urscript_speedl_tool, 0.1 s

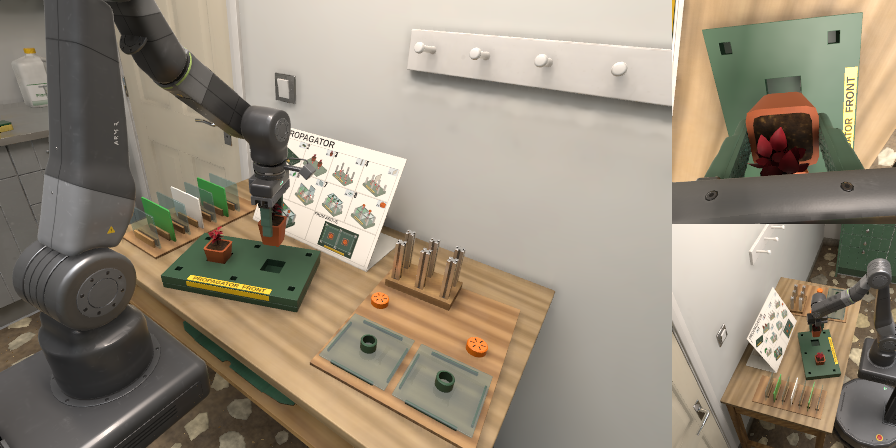R -126 447 769, 0 100 0, -23 0 -97, 54. Base. Camera 600, 2 50 87, 100 -4 0

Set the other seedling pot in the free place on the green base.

speedl(in_tool([-0.012, -0.006, 0.138, 0.00, 0.00, 0.00]), a=5)
rq_move(139)
set_base([0.000, 0.000, 0.00])
